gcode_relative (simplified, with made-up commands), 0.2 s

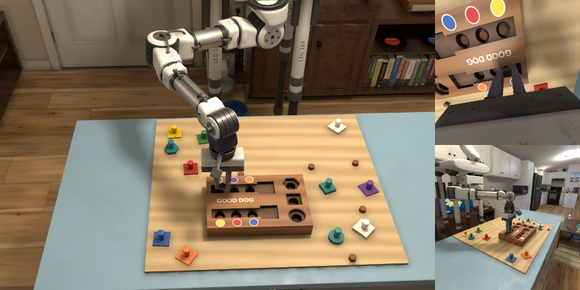R 731 -154 85, 1 0 -100, 0 -100 0, 18. Base. Camera 1590 -194 1093, -71 2 -71, 3 100 0

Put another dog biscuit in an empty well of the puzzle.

G91 G1 X-6.4 Y-7.0 Z-1.9 A0.0 B0.0 C0.0 S14.3
